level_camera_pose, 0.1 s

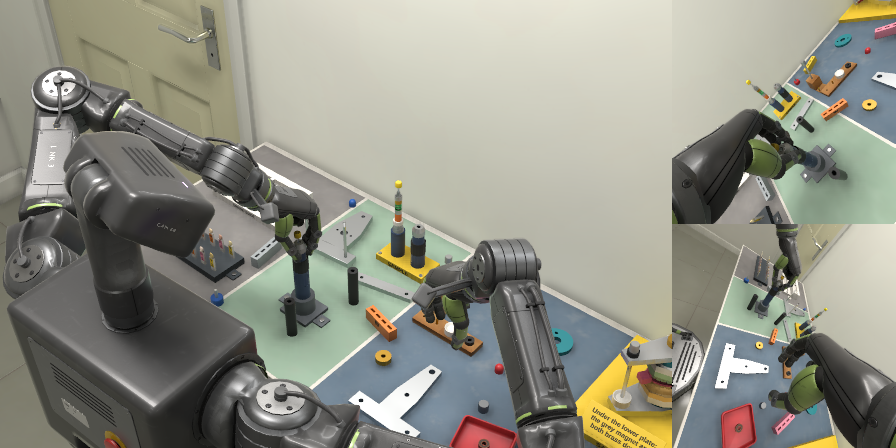R 126 922 908, 0 100 0, -40 0 92, 46, tips 15 17 124, 24 77 125, 7 77 126, -10 40 66, -21 39 60. L -97 980 1160, 0 100 0, -86 0 -51, 7, tips 28 -36 123, 24 -60 126, 4 -56 125, -10 -41 56, -22 -41 51. Base. Camera 1926, -2 62 78, 100 3 0
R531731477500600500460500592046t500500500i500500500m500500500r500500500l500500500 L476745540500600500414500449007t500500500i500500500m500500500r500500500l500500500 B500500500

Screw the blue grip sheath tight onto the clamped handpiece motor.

Rl500500501 L476744540500600499414500449013t500504500i499497500m501496500r500500501l500501501
